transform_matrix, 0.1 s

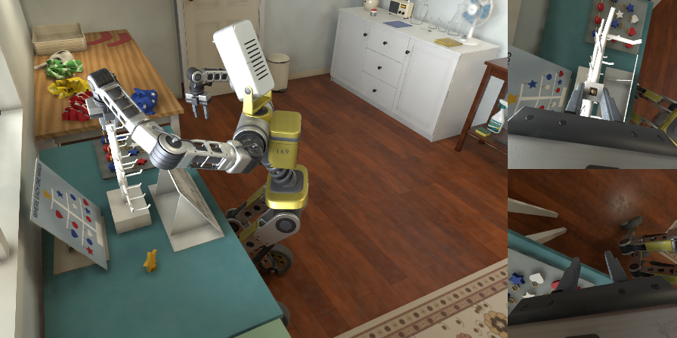R 351 -345 170, -9 -5 -99, -97 25 7, 45. L 516 214 403, 23 -36 -90, -84 -54 0, 29. Base. Camera -92 1265 1026, 9 -81 -58, -99 -13 2
right matrix: -0.247 -0.965 -0.087 0.351 -0.966 0.252 -0.052 -0.345 0.072 0.071 -0.995 0.170; gripper: 0.045
left matrix: 0.490 -0.841 0.229 0.516 -0.761 -0.540 -0.359 0.214 0.426 0.002 -0.905 0.403; gripper: 0.029
base: 0.000 0.000 0.000

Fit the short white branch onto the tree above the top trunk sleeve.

left matrix: 0.488 -0.841 0.232 0.515 -0.764 -0.540 -0.352 0.215 0.422 -0.006 -0.907 0.404; gripper: 0.045
